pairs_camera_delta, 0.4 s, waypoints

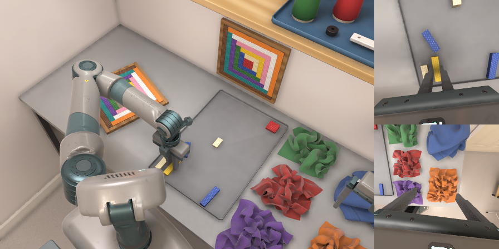R 459 253 912, 1 59 81, 72 56 -41, 128. L -55 150 1307, 1 59 81, 80 49 -36, 21. Camera 1172, -1 -59 -81

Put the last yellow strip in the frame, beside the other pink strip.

R: position x=+0 y=+0 z=+0 rotation rx=-0.1 ry=-0.3 rz=-0.5 | L: position x=-5 y=-22 z=-21 rotation rx=+0.2 ry=+0.7 rz=+0.5 grip=-21
